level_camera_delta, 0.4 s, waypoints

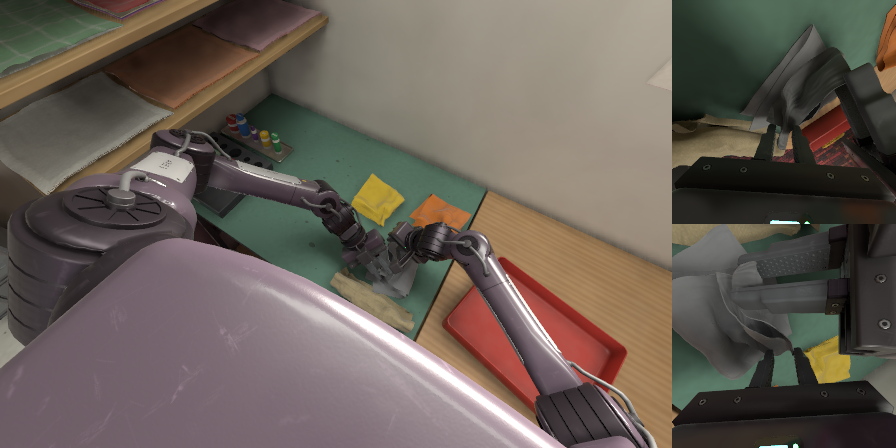R 173 706 351, -21 88 43, -71 -44 55, 28. L 129 713 264, 60 68 -42, 80 -53 29, 22. Base. Head 35 59. Camera 762, 0 86 51, 100 0 0

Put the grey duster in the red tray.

R452488525509500504500 L405457554503500505500 B500500500
